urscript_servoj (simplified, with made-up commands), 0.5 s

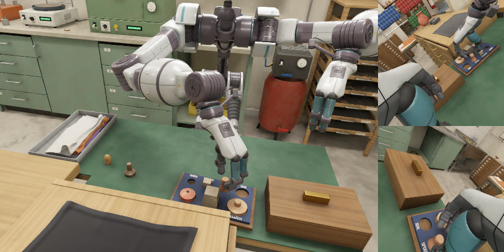R joints 115 20 -68 76 64 -68 17, 932 56 72, 0 0 -100, 82 57 0, 35, tips 21 30 153, 30 85 154, 6 85 155. L joints 149 65 -102 108 86 -61 26, 771 305 188, 0 1 -100, -94 33 0, 49, tips 21 -23 153, 30 -93 155, 6 -93 155. Torso joints 273. Camera 1501 22 576, -84 -11 -53, -15 99 3
right: servoj([1.9993, 0.3494, -1.1910, 1.3216, 1.1094, -1.1942, 0.3047])
right: rq_move(181)
right: set_thumb([0.021, 0.030, 0.153])
right: set_index([0.030, 0.085, 0.154])
right: set_middle([0.006, 0.085, 0.155])
left: servoj([2.6062, 1.1335, -1.7884, 1.8787, 1.4965, -1.0711, 0.4533])
left: rq_move(149)
left: set_thumb([0.021, -0.023, 0.153])
left: set_index([0.030, -0.093, 0.155])
left: set_middle([0.006, -0.093, 0.155])
set_torso([0.273])

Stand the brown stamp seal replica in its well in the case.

right: servoj([2.0200, 0.4377, -1.1737, 1.4188, 1.1180, -1.2406, 0.3547])
right: rq_move(163)
right: set_thumb([0.021, 0.026, 0.153])
right: set_index([0.029, 0.090, 0.154])
right: set_middle([0.006, 0.090, 0.155])
left: servoj([2.6069, 1.1328, -1.7882, 1.8792, 1.4961, -1.0720, 0.4543])
